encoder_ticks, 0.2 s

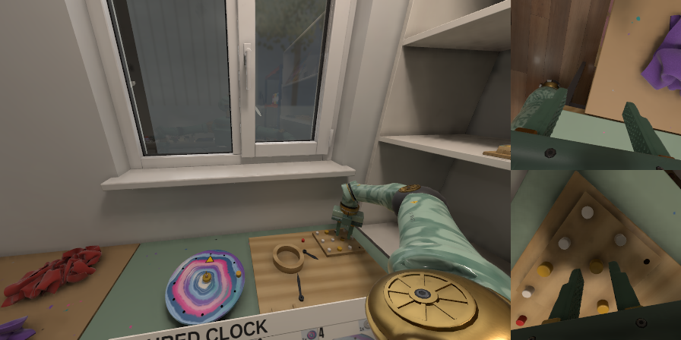R joints 67 92 -89 50 -89 78 10, 268 -772 55, 0 -1 -100, -98 -21 0, 33. L joints 92 44 -72 79 124 -124 -52, 585 306 182, 0 0 -100, 78 -63 -1, 70. Torso joints 261. Base. Camera 160 -70 576, 62 -70 -35, -75 -66 0
2815,3092,1033,2614,1034,2930,2157,33,3090,2545,1224,2944,3461,638,1451,70,261,0,0,2048

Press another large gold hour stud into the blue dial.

2798,3076,1018,2595,1070,2903,2153,33,3090,2545,1224,2944,3461,638,1451,70,261,0,0,2048
